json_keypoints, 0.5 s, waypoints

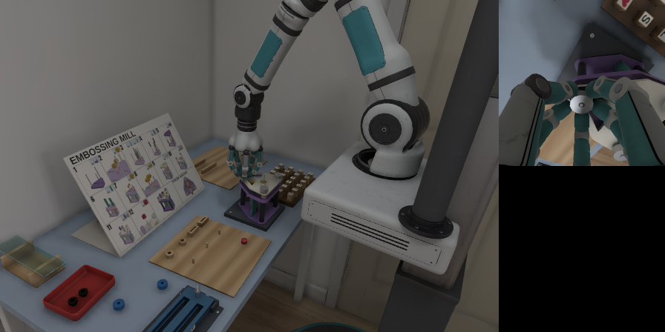R 477 -46 142, 1 0 -100, -95 33 -1, 24, tips 0 -21 147, 19 -6 147, 11 16 147, -12 16 147, -19 -6 147. Base. Camera -65 792 686, 47 -75 -46, -83 -55 5
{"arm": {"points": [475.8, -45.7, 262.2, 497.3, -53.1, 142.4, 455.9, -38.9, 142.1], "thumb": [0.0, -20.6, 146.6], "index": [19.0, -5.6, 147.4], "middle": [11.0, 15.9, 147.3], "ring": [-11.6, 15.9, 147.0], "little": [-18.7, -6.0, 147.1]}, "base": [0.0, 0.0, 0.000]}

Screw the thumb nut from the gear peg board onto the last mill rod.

{"arm": {"points": [476.3, -44.9, 261.6, 486.3, -53.6, 141.6, 467.1, -37.4, 141.5], "thumb": [0.0, -4.3, 139.0], "index": [-2.1, 0.5, 135.3], "middle": [-2.0, -2.7, 134.2], "ring": [1.1, -2.0, 135.0], "little": [0.2, -0.4, 135.2]}, "base": [-0.1, 0.1, 0.000]}
